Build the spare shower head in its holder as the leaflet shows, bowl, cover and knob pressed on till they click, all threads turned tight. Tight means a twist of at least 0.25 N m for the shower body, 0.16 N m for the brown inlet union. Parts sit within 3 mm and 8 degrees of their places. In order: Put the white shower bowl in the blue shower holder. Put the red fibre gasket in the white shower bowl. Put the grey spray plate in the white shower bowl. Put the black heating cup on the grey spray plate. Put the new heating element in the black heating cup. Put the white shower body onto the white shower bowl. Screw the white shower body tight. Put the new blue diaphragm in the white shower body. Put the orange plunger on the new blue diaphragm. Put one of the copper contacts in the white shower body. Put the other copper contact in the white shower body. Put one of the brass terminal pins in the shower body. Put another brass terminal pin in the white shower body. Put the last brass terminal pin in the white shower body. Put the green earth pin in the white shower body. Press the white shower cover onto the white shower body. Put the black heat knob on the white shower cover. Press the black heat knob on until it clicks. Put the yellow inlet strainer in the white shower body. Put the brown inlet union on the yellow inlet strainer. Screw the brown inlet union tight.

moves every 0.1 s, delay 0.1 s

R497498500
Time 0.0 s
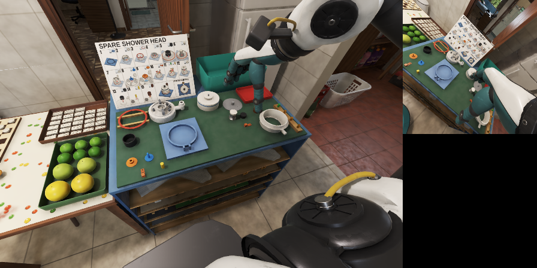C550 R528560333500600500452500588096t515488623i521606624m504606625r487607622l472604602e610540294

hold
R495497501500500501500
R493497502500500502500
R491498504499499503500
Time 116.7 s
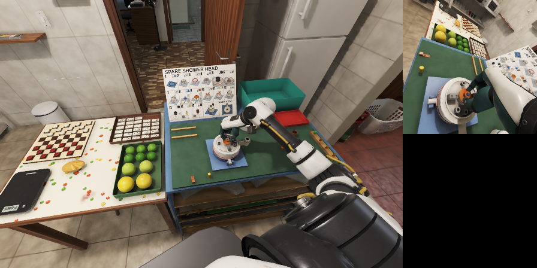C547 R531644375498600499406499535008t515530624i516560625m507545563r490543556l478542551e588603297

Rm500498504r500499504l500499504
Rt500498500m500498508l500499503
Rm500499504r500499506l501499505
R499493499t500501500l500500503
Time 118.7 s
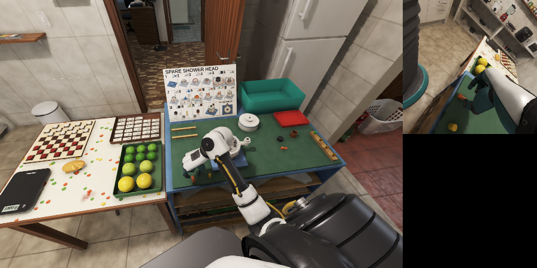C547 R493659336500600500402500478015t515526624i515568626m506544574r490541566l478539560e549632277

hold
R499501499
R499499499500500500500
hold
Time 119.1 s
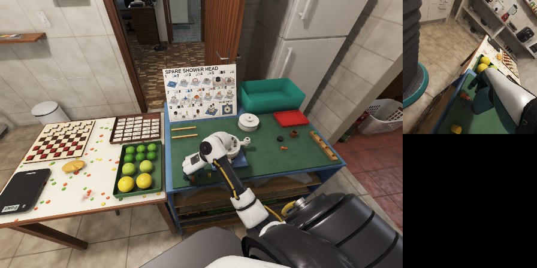C547 R493663336500600501403500478015t515526624i515568626m506544574r490541566l478539560e547633274

R499500500t500502500i500497500
R499503500t501506499i501493498m500500498r500500498l501500499
R499505499499500500500t500501500i500498500m499500500r500499500l501500500
R499507499t501505499i501495499m500500499r500500499l501500499
R499507500t500499500i500501500m500500501r500500501l500500501
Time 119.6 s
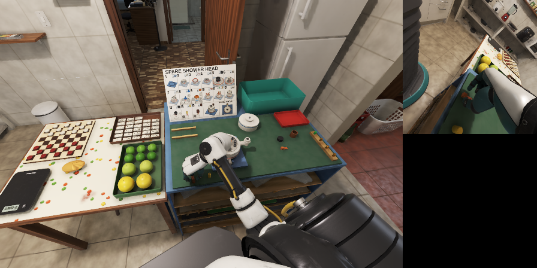C547 R493665336500600500403500478009t515529624i515563625m506544573r490540565l479539559e547633274

R499506500t500504499i500495499m500500499r500500499l500500499
R500504499t499498501i499503501m500500501r500500501l500500501
hold
hold
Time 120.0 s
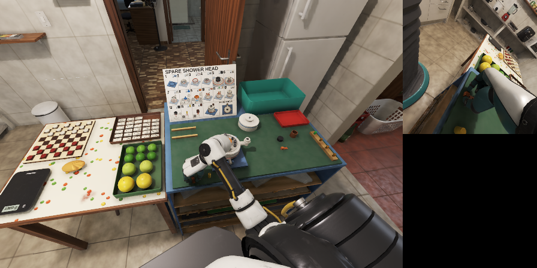C547 R493668336500600499403500478007t515531623i515562625m506543573r490540566l479539559e547633274

Ri500501500
hold
Rt500506500i500494500
R499499500i500495500
Ri500494500
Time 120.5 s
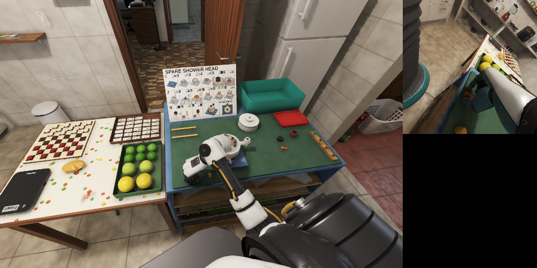C547 R493668336500600500403500478010t515529624i515565626m506543574r490540567l479539560e547633274

Rt500505500i501494500
Rt500504500i501494500
Rt500501500i500498500
Rt501504498i501495498m500500499r500500499l500500499
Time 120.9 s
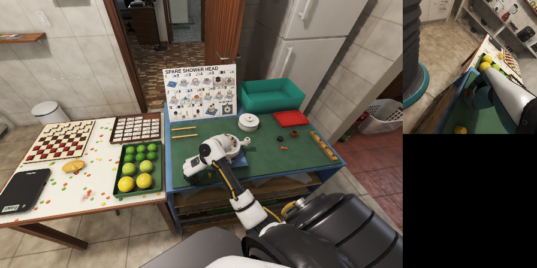C547 R493668336500600500403500478002t515534625i516558626m506543574r490540567l479539560e547633274

Rt501509497i501491496m500500497r500500497l501500497
R499493500
R499481500t501510497m500500497r500500497
R502467502m500500497r500500497l501500497
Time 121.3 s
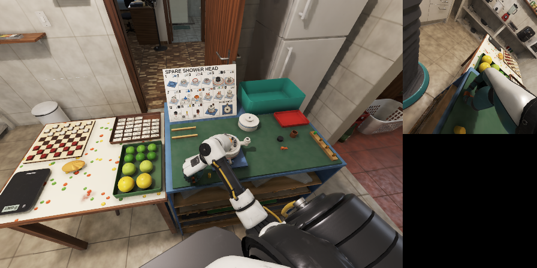C547 R493666336500600500403500478001t515535624i516557625m506544572r490540564l479539557e547633274

R506457507m500500497
R512453514500501500500i502491497m500500497r500500497
R518456522500502500500m500500497r500500497l500500498
R524461528500502500500
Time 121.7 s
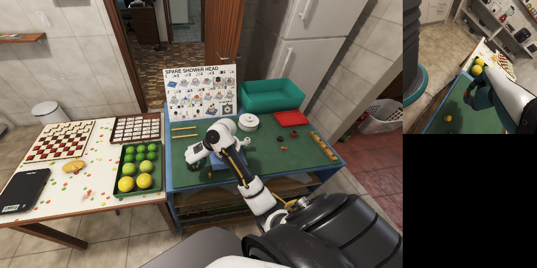C547 R497649341500600500402500479000t515535624i516558625m506544568r490540561l479539555e554629283

R528467533499503500500m500500497r500501497l500500498
R531475535499503500500
R533480538500503500500m500500497r500501498l500501498
R534485540501503500500
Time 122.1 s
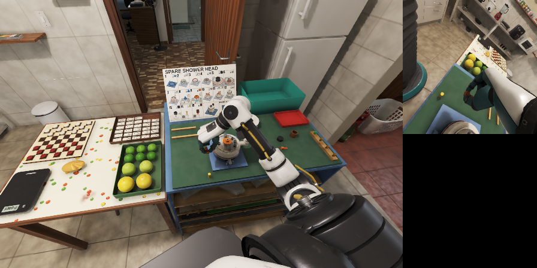C547 R510636355500600500402500483000t515535624i517558625m506544565r490541558l479539553e570616298

R534491540
R533497539500502500500m500501499r499501499l500501499
R532503537
R525509529
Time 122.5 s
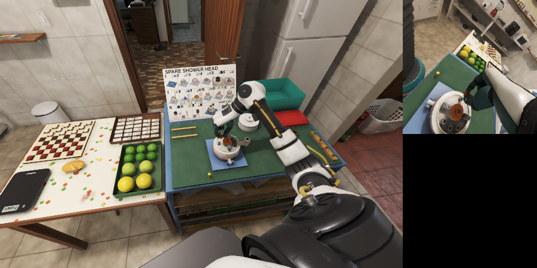C547 R525633373499600499401499486001t515535624i517558625m506545563r490541557l478540551e575605307

R514515516r500502499l500501500
R506514506
R502506501
hold
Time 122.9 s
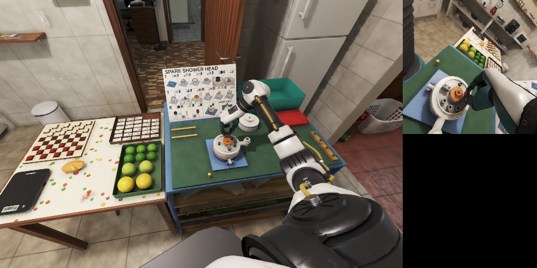C548 R531639379500600499401499486001t515535624i517558625m506545563r490543556l478541551e572604310

R499499498
R499499498
hold
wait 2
R500498498
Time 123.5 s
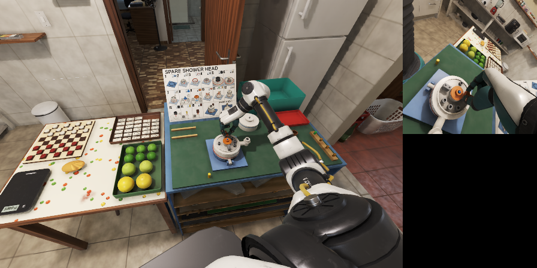C547 R531640380500600500401500486001t515535624i517558625m506545563r490543556l478542551e572604310

Rt502509498
hold
hold
R499498498501502500500
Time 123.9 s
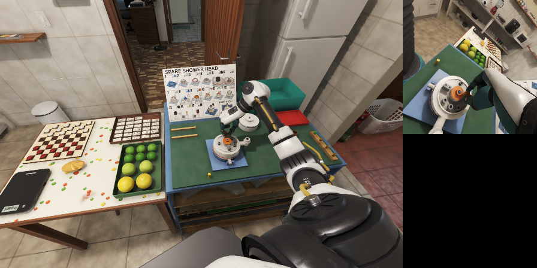C547 R531640380500600500401500486001t516535624i517558625m506545563r490543556l478542551e572604310

R499499498501504500500
R500500498501504501500
R501500499501503501500
hold
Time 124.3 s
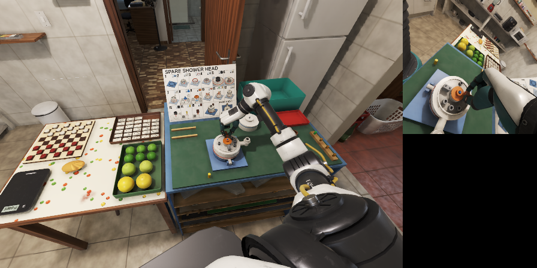C547 R531640379499600501400499491001t516535625i517558625m506545563r490543556l478542551e574604309

R500499499500501500500
R499499498
hold
hold
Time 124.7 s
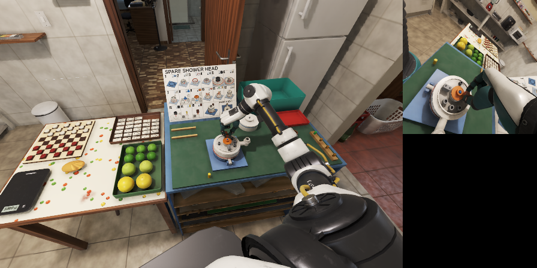C547 R531640379499600501400499492001t516535625i517558625m506545563r490543556l478542551e575604308

R499499499
R499500500
R499500500
R499500499
R499501498
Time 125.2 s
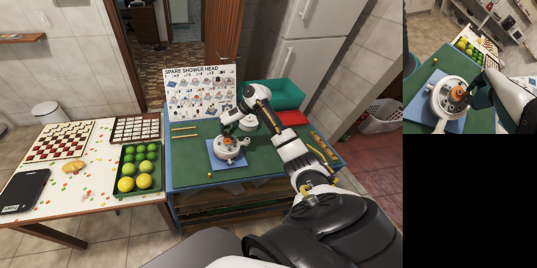C547 R531641380499600501400499492001t516535625i517558625m506545563r490543556l478542551e574604308

R500502498
R500501499
R499501499t502509497i500492498
R499502499
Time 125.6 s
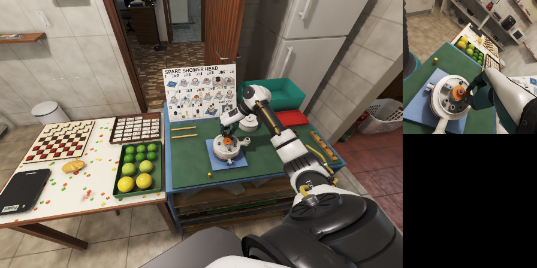C547 R531642380499600501400499492001t516535625i517558625m506545563r490543556l478542551e574605308

R500502499
hold
Ri502490497
hold
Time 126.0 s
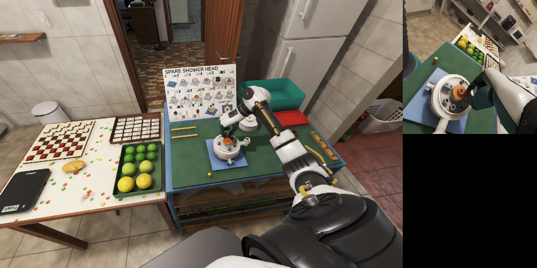C547 R531643380499600501400499492001t516536624i516559626m506545563r490543556l478542551e574605308

hold
R499498498496500499500
R499497498492500499500
R499497499494500499500
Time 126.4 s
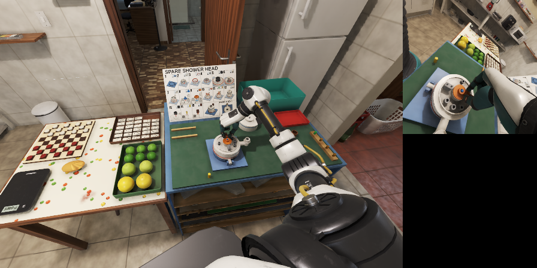C547 R531643380499600499400499492001t516536624i516558626m506545563r490543556l478542551e573605309

R499498498
hold
hold
hold
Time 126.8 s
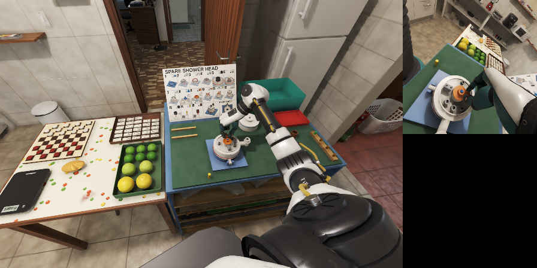C548 R531643379500600493400500492001t516536624i516558626m506545563r490543556l478542551e570605310

Rt501504499i500495499
Rt501500500i500499500
Rt500498500i500502500
Rt500496500i500504500
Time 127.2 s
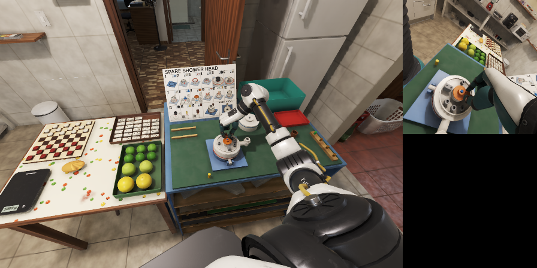C548 R531643379500600493400500492001t515536624i516559626m506545563r490543556l478542551e570605310

Rt500493500i499508499m500500502r500499502l500499501
Rt500493500i499506499m500501504r500500504l501497503
Rt500496500m500500505r500499504l501498505
Rt500499500i499500500m500497506r500498507l501499503
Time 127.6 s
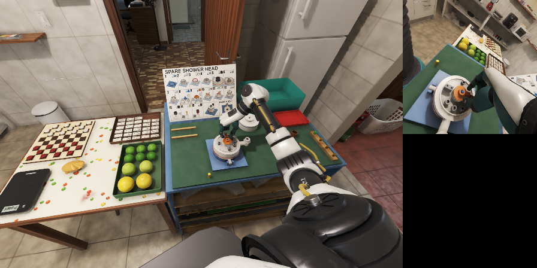C547 R531643379500600493400500492011t515529624i515565626m506545565r490543558l478540552e570605310

R500491499i500499500m500498506r500498505l500500502
R500479500500501500500r500500503l500500502
R506479508500507500500m500501503r500500502
R515491521501516500500m500500502
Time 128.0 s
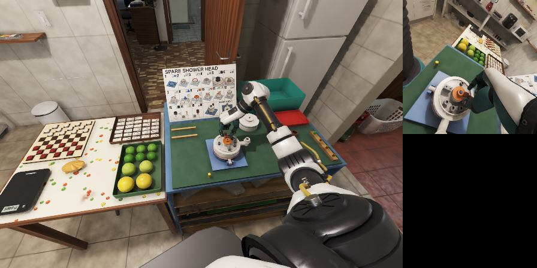C547 R531639379500600493400500493012t515528624i515566626m507543572r490541564l478539556e571604311

R519505527502524500500m500500502l501500502
R518513525502529500500r500499501
R515516521502532499500
R513515517502533499500l500500502
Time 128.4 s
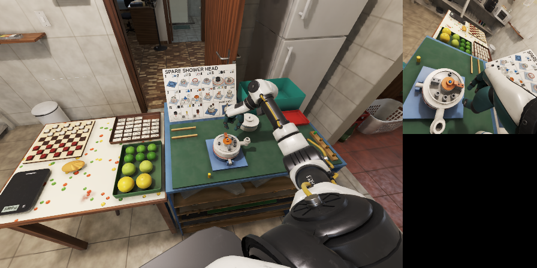C547 R538640390498600495403499525011t515528624i515566625m507543574r490541565l479539558e575601311

R512515516502533499500l500500501
R512517516502533498500
R512519518502530498500
R513521521502527498500
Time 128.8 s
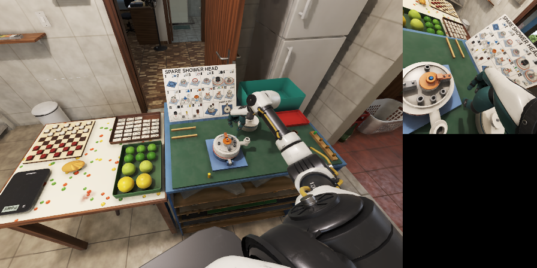C547 R544648398498600497426500568011t515528624i515566625m507543574r490540566l479539559e576605306

R513521521502522499500
R510517517501514499500
R507512511501507499500
R503504504501503499500
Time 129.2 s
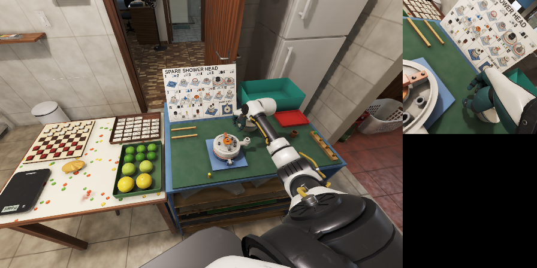C547 R550657407499600499451500587011t515528624i515566625m507543574r490540566l479539559e569609307

R500500499
hold
hold
B500501496
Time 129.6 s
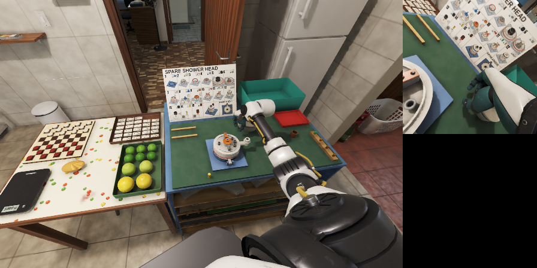C547 R551658408500600500453500588011t515528624i515566625m507543574r490540566l479539559e568609308

B501503484
B502505467
B503507452
B504509441
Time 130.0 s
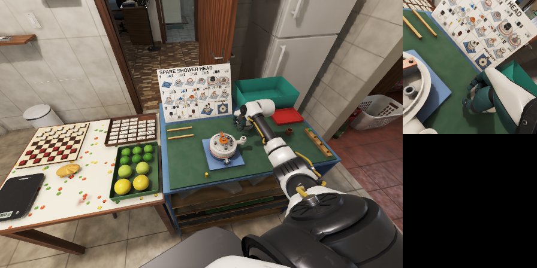C548 R550659408500600500453500588011t515528624i515566625m507543574r490540566l479539559e568609307

B504510436
B504511436
B504510441
B503508452
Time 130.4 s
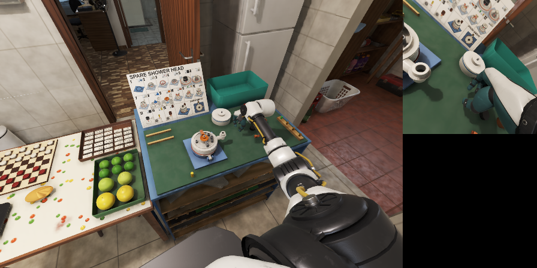C547 R550658408500600500453500588011t515528624i515566625m507543574r490540566l479539559e569609306

B502505467
B501502485
hold
hold
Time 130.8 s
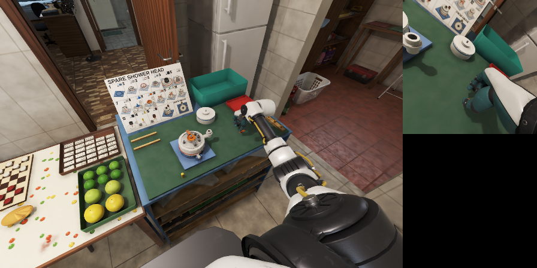C547 R551658408500600500453500588011t515528624i515566625m507543574r490540566l479539559e568609308

hold
hold
hold
hold
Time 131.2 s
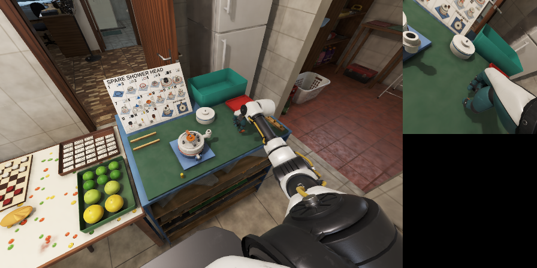C548 R551658408500600500453500588011t515528624i515566625m507543574r490540566l479539559e568609307

hold
hold
R508500504500499500500
R516503508500498500500
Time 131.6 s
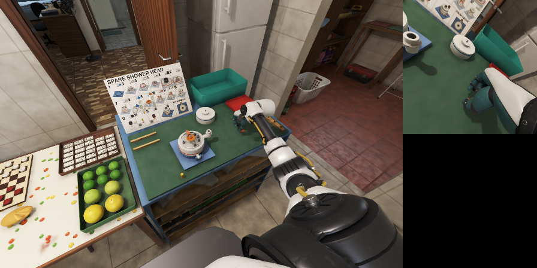C547 R551659408500600500453500588011t515528624i515566625m507543574r490540566l479539559e568609308

R515508507501497500500
R508511503
R502507500
hold
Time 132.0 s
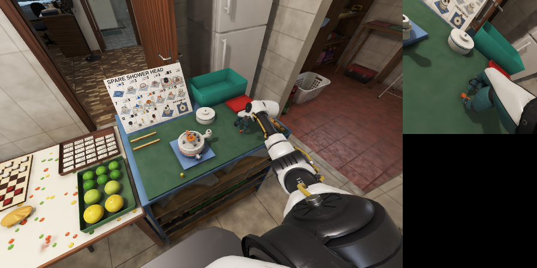C548 R556663411500600500450500587011t515528624i515566625m507543574r490540566l479539559e566606311

hold
R500498498
R500499498
R500501498
R500504498
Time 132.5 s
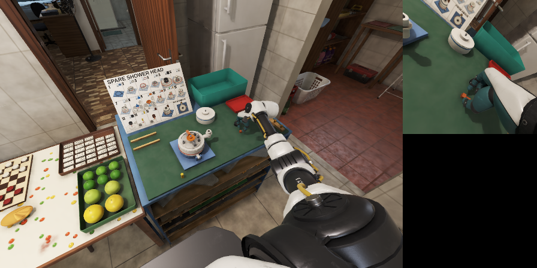C547 R556663411500600500450500587011t515528624i515566625m507543574r490540566l479539559e566606312

R500507499500500499500
R500507499
R499506498
R499503498500500500500
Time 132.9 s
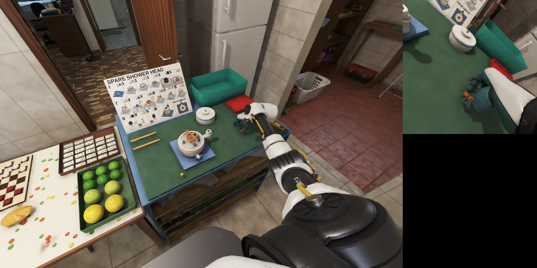C547 R557667411500600500450500587011t515528624i515566625m507543574r490540566l479539559e564606312

R499501498
hold
hold
hold
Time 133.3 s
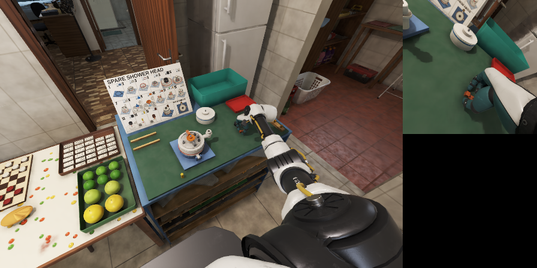C547 R556668411500600500450500587011t515528624i515566625m507543574r490540566l479539559e563606312

hold
hold
R500497498
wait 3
R500498499t500505500i500495500
hold
Rt500505500i500495500
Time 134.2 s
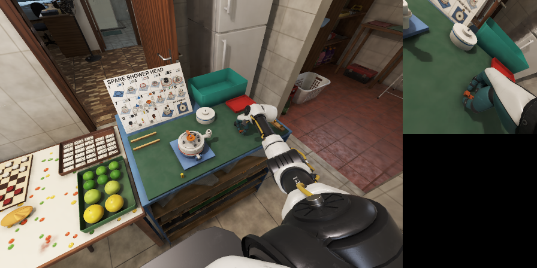C547 R557668411500600500450500587008t515530624i515564626m507543574r490540566l479539559e563606312

Rt500505500i501494500
Rt500504500i501495500
Rt500504500i501494500
Rt500503499i500496499
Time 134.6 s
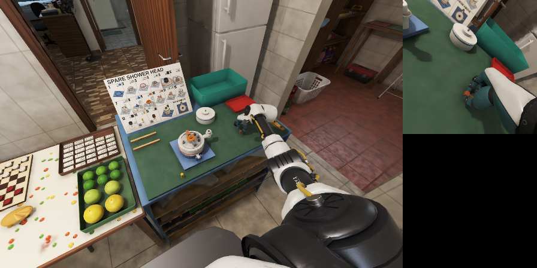C547 R557668411500600500450500587002t515534625i516559626m507543574r490540566l479539559e563606312

Rt500507497i501492497m500500498r500500498l500500498
Rt500509497i501491496m500500497r500500497l501500497
Rt501511497i502490497
R499491498500501500500m500500497r500500497l501501497
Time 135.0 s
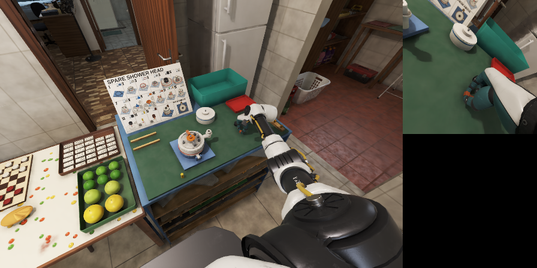C547 R557668411500600500450500587001t515535624i516557625m507543572r490540564l479539557e563606312

R499479498500502500500t501510497m500500497r500500497
R495466496500505500500m500500497l500500498
R489456492500510500500m500500497r500500497l500500498
R480453487500516500500
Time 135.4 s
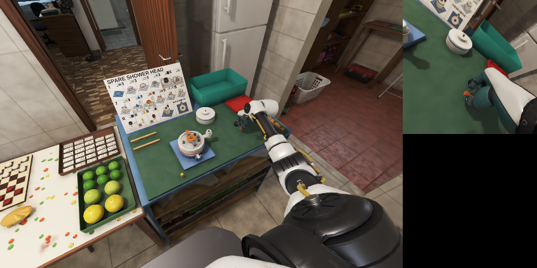C548 R555658410500600500456500590000t515536624i516558626m507543569r490540561l479540555e567607310

R470456483500522500500m500500497r500501497l500501498
R464464480500526500500
R462471480500530500500t502509497m500500497l500501498
R463478481499532500500r500501498
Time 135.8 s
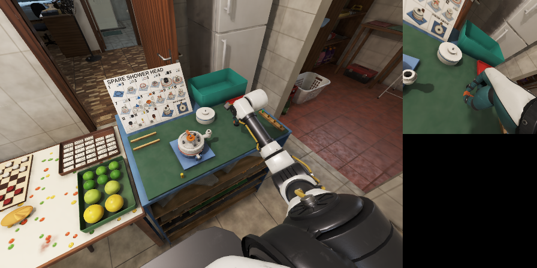C547 R543642403500600501488500599000t515536624i516558626m507544566r490541558l479541552e567612304

R465483482499532500500
R465487482499532500500t502509498m500501498r499501499l500501499
R465489481499532500500
R463491480499532499500
